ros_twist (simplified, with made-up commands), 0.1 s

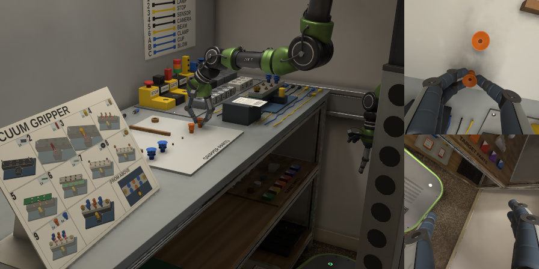R 147 -236 720, 44 -24 -87, 64 -60 49, 126, tips 0 -75 146, 12 74 147, -12 74 147. L 508 274 899, -2 -1 -100, 91 41 -2, 11, tips 0 14 145, 12 -15 147, -12 -14 146. Base. Camera -614 1408 1440, 66 -67 -35, -71 -70 1

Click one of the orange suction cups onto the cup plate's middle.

right_twist: {linear: {x: 0.000, y: 0.000, z: 0.000}, angular: {x: 0.00, y: 0.00, z: 0.00}}
right_gripper: {position: 0.126}
right_thumb: {thumb_x: 0.000, thumb_y: 0.000, thumb_z: 0.000}
right_index: {index_x: 0.000, index_y: 0.000, index_z: 0.000}
right_middle: {middle_x: 0.000, middle_y: 0.000, middle_z: 0.000}
left_twist: {linear: {x: 0.006, y: 0.003, z: 0.063}, angular: {x: 0.00, y: 0.00, z: 0.00}}
left_gripper: {position: 0.000}
left_thumb: {thumb_x: 0.000, thumb_y: 0.000, thumb_z: 0.000}
left_index: {index_x: 0.000, index_y: 0.000, index_z: 0.000}
left_middle: {middle_x: 0.000, middle_y: 0.000, middle_z: 0.000}
cmd_vel: {linear: {x: 0.000, y: 0.000}, angular: {z: 0.00}}
